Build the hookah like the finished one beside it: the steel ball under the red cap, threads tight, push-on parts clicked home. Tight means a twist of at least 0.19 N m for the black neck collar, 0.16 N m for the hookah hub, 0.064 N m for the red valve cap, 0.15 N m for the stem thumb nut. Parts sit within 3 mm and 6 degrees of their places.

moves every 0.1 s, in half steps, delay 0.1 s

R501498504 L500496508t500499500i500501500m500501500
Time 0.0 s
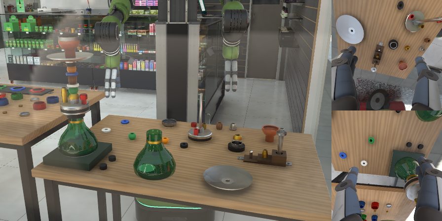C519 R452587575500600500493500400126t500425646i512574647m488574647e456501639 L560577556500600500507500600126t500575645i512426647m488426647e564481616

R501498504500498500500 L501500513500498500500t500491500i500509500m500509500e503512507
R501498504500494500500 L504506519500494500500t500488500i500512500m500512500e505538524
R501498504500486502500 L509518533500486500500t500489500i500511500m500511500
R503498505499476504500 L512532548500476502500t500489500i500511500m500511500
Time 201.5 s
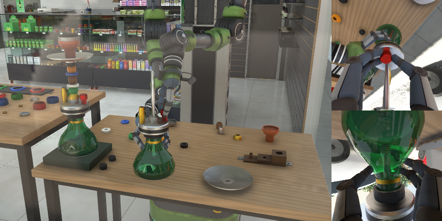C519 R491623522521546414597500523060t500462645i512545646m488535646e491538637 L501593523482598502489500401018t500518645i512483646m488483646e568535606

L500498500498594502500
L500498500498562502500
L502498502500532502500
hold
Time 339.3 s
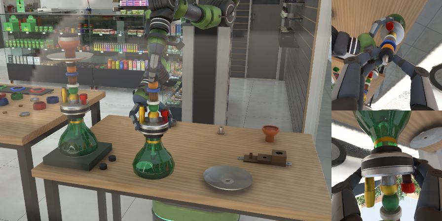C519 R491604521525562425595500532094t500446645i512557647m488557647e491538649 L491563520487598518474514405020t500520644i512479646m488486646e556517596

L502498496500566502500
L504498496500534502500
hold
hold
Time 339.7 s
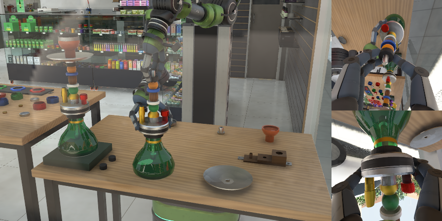C519 R491604521525562425595500532094t500446645i512557647m488557647e491538649 L491563520491598520453514413020t500520644i512479646m488486646e556515593

hold
hold
Lt500495499i500506499m500505499
L504500500500492500500t500501500i500501500m500501500
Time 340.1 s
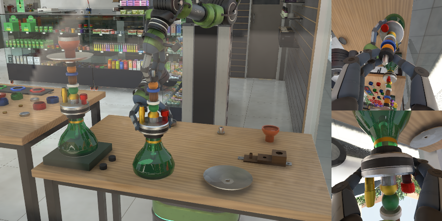C519 R491604521525562425595500532094t500446645i512557647m488557647e491538649 L491563520491598520453513412021t500520644i512479647m488485646e556515593

L506500500500468500500t500502500i500499500m500499500
L508500502500440500500t500503500i500498500m500498500
L510500502500410500500t500504500i500497499m500497499
L510500504500392500500i500497500
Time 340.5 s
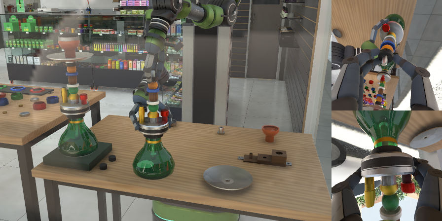C519 R491605521525562425595500532094t500446645i512557647m488557647e491538649 L492563520484598516487514402029t500524645i512476646m488478647e556517596

L508498504500382500500t500501500
L506498502500378500500i500499500
L502496504500376500500m500504499
L502496504500376500500i500501500
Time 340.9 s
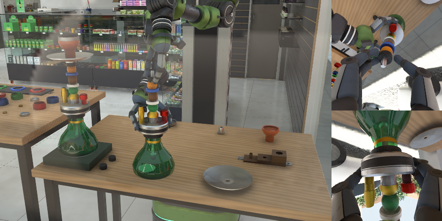C519 R491605521525562425595500532094t500446645i512557647m488557647e491538649 L492563520478597504546514412031t500524645i512475646m488477647e553517598

L502498504500376500500m500506498
L504498504500376500500m500506498
L504498504500378498500m500506498
L502496506500380498500
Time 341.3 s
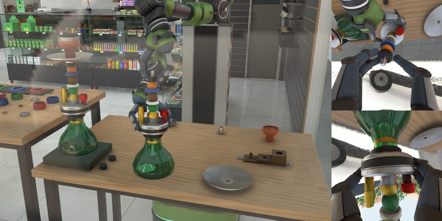C519 R491605521525562425595500532094t500446645i512557647m488557647e491538649 L492563520480597488592515465029t500524645i512475647m488480646e547511596

L502496504500388498500
L504496504500402498500
L504496504500434498500
hold
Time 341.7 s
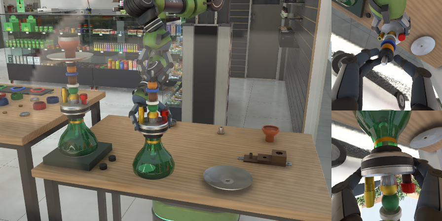C519 R491605521525562425595500532094t500446645i512557647m488557647e491538649 L492563520491597479596514524028t500524645i512475647m488482645e541500590

L504498504m500501500
hold
hold
Lm500501501
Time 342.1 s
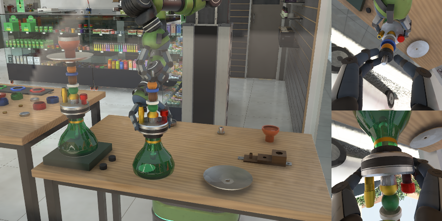C519 R491605521525562425595500532094t500446645i512557647m488557647e491538649 L492563520492597479595513527028t500524645i512475647m488482645e540499590

Lm500500501
L504498504
L504498506500500502500
hold
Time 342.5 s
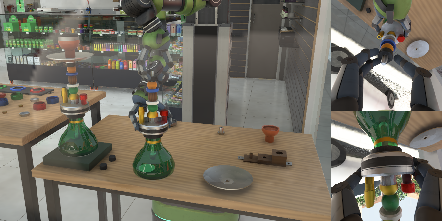C519 R491605521525562425595500532094t500446645i512557647m488557647e491538649 L492563521492597479595514526028t500524645i512475647m488481646e541499590

hold
Lm500500499
hold
Lm500500499
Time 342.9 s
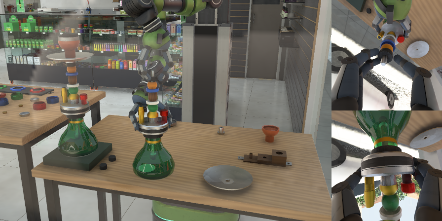C519 R491605521525562425595500532094t500446645i512557647m488557647e491538649 L493563521491597479595514527029t500524645i512475647m488480646e541500590

Lt500498501i500504500m500499500
Lt500497501i500505500
L502498502500502500500t500497501i500505500m500499501
Lt500496500i500500499
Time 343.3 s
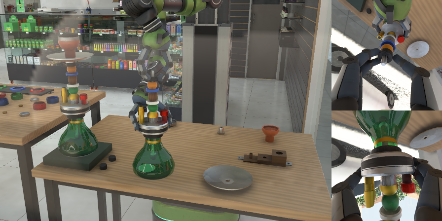C519 R491605521525562425595500532094t500446645i512557647m488557647e491538649 L492563521491597479595514526026t500522646i512477647m488479646e541500590

L504498502500508500500t500495500i500499499
L506498502500530500500t500499500i500501500
L506498500500558500500t500496499i500507499m500504499
L506498500500586500500t500492497i500511498m500508498
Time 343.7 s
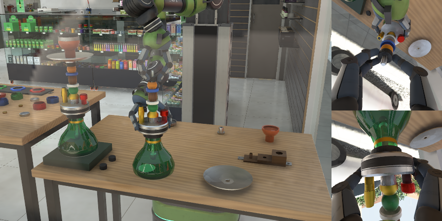C519 R491605521525562425595500532094t500446645i512557647m488557647e491538649 L492563521487598482599514506024t500519646i512477647m488480647e542503592

L506498500498606500500t500488495i500514496m500510497
L506498500498616500500
L506498500498622500500t500488495i500514496m500509497
L506498500498622500500
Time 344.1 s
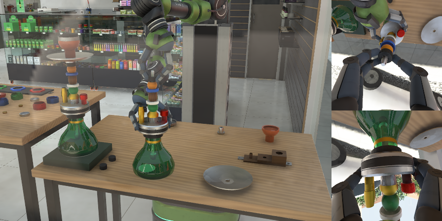C519 R491604521525562425595500532094t500446645i512557647m488557647e491538649 L492563520478597494581515443021t500518645i512477647m488482646e549513597

L506498500498622500500t500489496
L506498498498622500500
L504498498498622500500
L504498498498622500500
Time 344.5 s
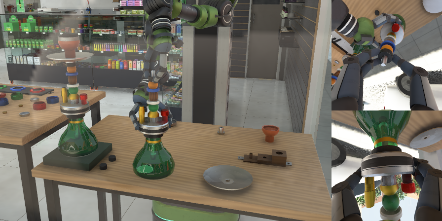C519 R491604521525562425595501532094t500446645i512557647m488557647e491538649 L492563520480597510523514404021t500518645i512478647m488482646e554517598

L502498498498620500500
L502498498498612502500
L502498498498598502500
L504498498498566502500
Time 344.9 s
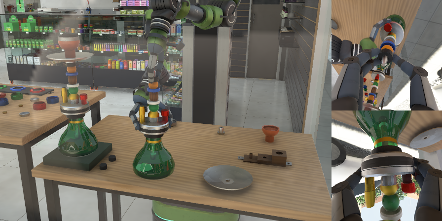C519 R491604521525562425595501532094t500446645i512557647m488557647e491538649 L492563520489598519462514409021t500519645i512478647m488482646e556517595

hold
L506498500500512502500
hold
hold
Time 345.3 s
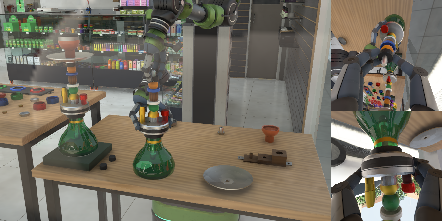C519 R491604521525562425595501532094t500446645i512557647m488557647e491538649 L492563520490598519453513413021t500519645i512478647m488482646e557516594

hold
Lt500494498i500507498m500504499
L506498502502492500500t500501500i500501500m500501500
L506498502502468500500t500501500i500498500m500498500
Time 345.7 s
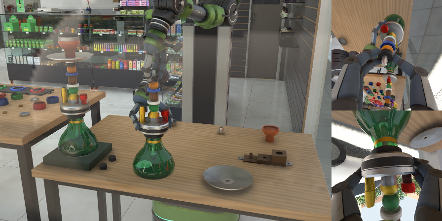C519 R491604521525562425595501532094t500446645i512557647m488557647e492538649 L492563520490598520454513412022t500520645i512478647m488482646e557516594

L506500502502440500500t500502500i500497500m500497500
L506500504500410500500t500503500i500496500m500496500
L506498506500392500500t500503500
L506498506500382500500t500503500i500499500m500499499
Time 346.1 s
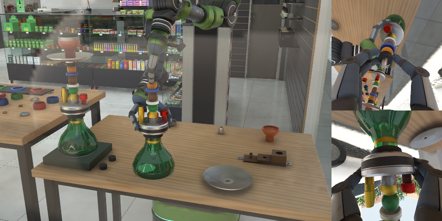C519 R491605521525562426595500532094t500446645i512557647m488557647e491538649 L493563520482597513504514401031t500523645i512474647m488476647e556518597

L504496504500378500500
L502498504500378500500t500501500
L502498504500378500500
L500498504500378498500
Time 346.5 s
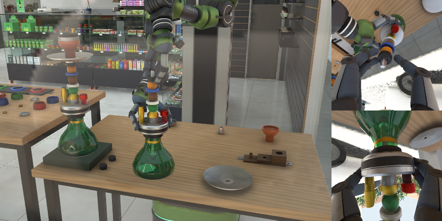C519 R491605521525562426595500532094t500446645i512557647m488557647e491538649 L493563520477597498568515428033t500525645i512474647m488475646e552516598

L502498506500378498500
L500496504500378498500m500502500
L502496506500380498500m500501500
L502496504500388498500t500501500m500499500
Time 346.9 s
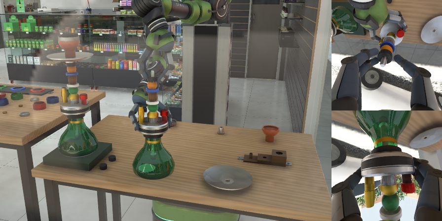C519 R491605521525562426595500532094t500446645i512557647m488557647e491538649 L492563521483597485597514482032t500525645i512474647m488476646e545508594

L502496504500402498500
L502496504500434500500
Lt500501500
hold
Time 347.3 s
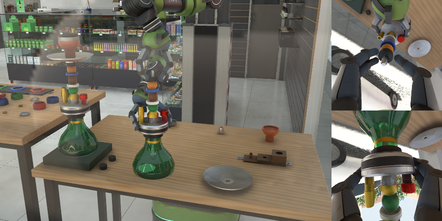C519 R491605521525562425595500532094t500446645i512557647m488557647e491538649 L492563521492598479595514527034t500526645i512474647m488475646e541500590

hold
Rt500536497m500471498 L504498502
hold
Lt500495500i500506499m500504500
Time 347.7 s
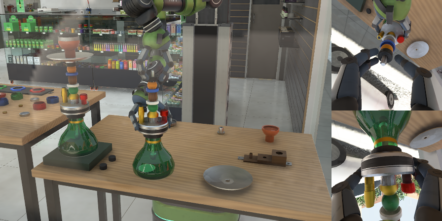C519 R491605521525562425595500532094t500446645i512557647m488557646e491538649 L493563521491598480595514527034t500526645i512474647m488475646e541499590

L502498502500502500500
hold
L504498502500502500500t500495500i500500499m500504501
L504498504500518500500t500495500i500499500m500504501
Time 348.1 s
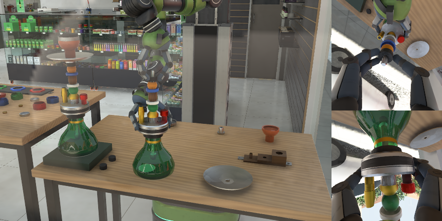C519 R491605521525562425595500532094t500446645i512557647m488557646e491538649 L492563521491598480596514525025t500521645i512476647m488479647e541499590

L506498502500544500500t500498500m500504500
L506498502498574500500t500501500m500506500
L506498500498598500500t500497499i500503499m500503499
L506498500498612500500t500491497i500507498m500505498
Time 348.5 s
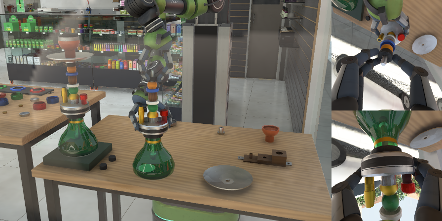C519 R491605521525562426595500532094t500446645i512557647m488557646e491538649 L492563520484597484599514491025t500520646i512475647m488482647e544507594

L506498500500620500500t500486495i500510497m500508496
L506498500498622500500t500486495i500510497m500510496
L506498500498622500500i500510497
L504498500498622500500
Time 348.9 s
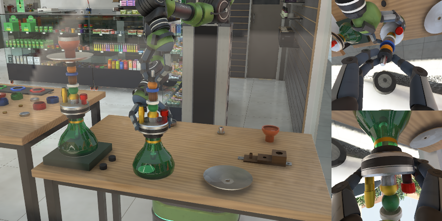C519 R491604521525562425595500532094t500446645i512557647m488557646e491538650 L492563520478597500563514423021t500518645i512476646m488482647e551515598

L504498498498622500500
L504498498498622500500m500511496
L504498498498622502500
L502498498498616502500
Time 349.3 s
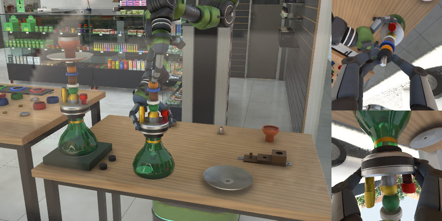C519 R491604521524562425595501532094t500446645i512558646m488557646e491538649 L492563520483598514497514401021t500518645i512476646m488482647e556518597

L502498498498608502500
L502498498498582502500
L504498500500550502500
hold
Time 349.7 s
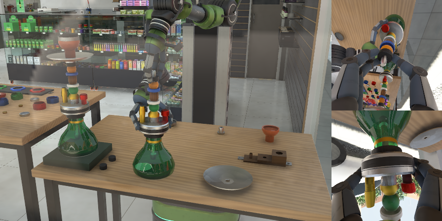C519 R491604521524562425595501532094t500446645i512558646m488557646e492538649 L492563520490598519455513412021t500518645i512476646m488482647e557516594

hold
hold
hold
Lt500491497i500507499m500508498
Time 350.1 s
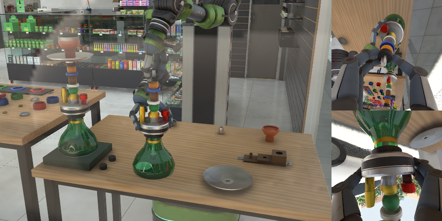C519 R491604521524562425595501532094t500446645i512558646m488557646e492538649 L492563520490598520453513413021t500518645i512476646m488482647e557516594

L506498502500492500500t500497499i500503499m500503499
L508498502500468500500t500501500i500499500m500499500
L508500504502440500500t500502500i500498500m500498500
L508500504502410500500t500503500i500496500m500497500
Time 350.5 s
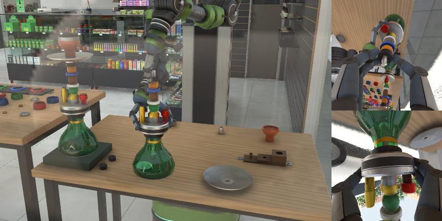C519 R491604521525562425595501532094t500446645i512558646m488557646e491538649 L492563520486597518472513405026t500521645i512475646m488479647e557517595

L508498504502392500500t500503500i500496500m500497500
L506498504500382500500t500502499i500499500m500498499
L504498504500378500500i500502500
L502498506500378500500t500501500i500503500
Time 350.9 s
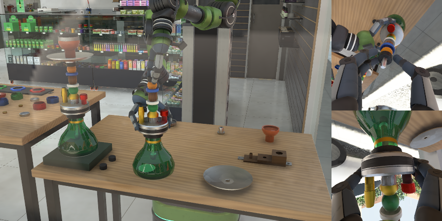C519 R491605521525562426595500532094t500446645i512558647m488557646e491538649 L493563520479597508530514406032t500523645i512473646m488475647e555518598

L502496506500378498500
L500496504500378498500
L500498506500378498500
L500498504500378500500
